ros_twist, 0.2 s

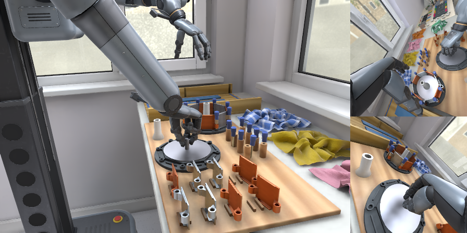R 404 -290 61, 7 4 -100, 86 51 8, 4, tips 17 36 123, 24 54 125, 6 58 125, -14 43 56. L 499 -30 275, 1 -1 -100, -65 76 -1, 96, tips 17 13 122, 29 -106 123, 6 -107 125, -18 -107 121. Base. Camera 236 -916 368, 20 92 -34, 97 -23 -4

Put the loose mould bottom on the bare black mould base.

right_twist: {linear: {x: 0.000, y: 0.000, z: 0.000}, angular: {x: 0.00, y: 0.00, z: 0.00}}
right_gripper: {position: 0.006}
right_thumb: {thumb_x: 0.000, thumb_y: -0.011, thumb_z: 0.000}
right_index: {index_x: 0.000, index_y: 0.017, index_z: 0.002}
right_middle: {middle_x: 0.000, middle_y: 0.016, middle_z: 0.001}
right_ring: {ring_x: 0.000, ring_y: 0.000, ring_z: 0.000}
left_twist: {linear: {x: 0.000, y: 0.000, z: 0.000}, angular: {x: 0.00, y: 0.00, z: 0.00}}
left_gripper: {position: 0.096}
left_thumb: {thumb_x: 0.000, thumb_y: 0.000, thumb_z: 0.000}
left_index: {index_x: 0.000, index_y: 0.000, index_z: 0.000}
left_middle: {middle_x: 0.000, middle_y: 0.000, middle_z: 0.000}
left_ring: {ring_x: 0.000, ring_y: 0.000, ring_z: 0.000}
cmd_vel: {linear: {x: 0.000, y: 0.000}, angular: {z: 0.00}}
